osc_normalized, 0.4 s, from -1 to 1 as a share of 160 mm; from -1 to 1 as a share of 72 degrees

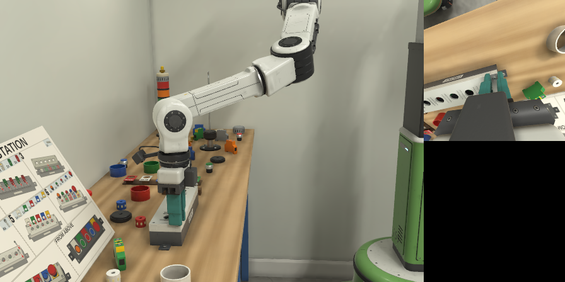R 629 543 66, 0 -1 -100, 11 99 -1, 16. Base. Camera 435 1451 459, 12 -97 -23, -99 -12 -3

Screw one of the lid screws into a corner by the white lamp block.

[0.002, -0.006, 0.003, 0.007, -0.002, 0.650, 0.67, 0.000, 0.000, 0.000]
